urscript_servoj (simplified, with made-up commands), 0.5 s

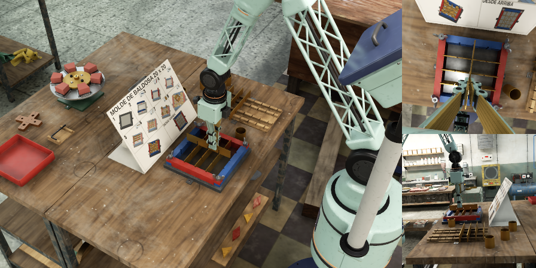R joints -1 31 128 0 21 0, 615 7 105, 0 0 -100, 1 -100 0, 2. Torso joints 166. Base. Camera -54 1171 1403, 39 -62 -68, -85 -53 0
servoj([-0.0124, 0.5434, 2.2325, -0.0038, 0.3636, 0.0051])
rq_move(252)
set_torso([0.166])
set_base([0.000, 0.000, 0.0000])

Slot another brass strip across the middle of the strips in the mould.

servoj([-0.0128, 0.5536, 2.2369, -0.0043, 0.3488, 0.0061])
rq_move(255)
set_base([0.000, 0.000, -0.0004])
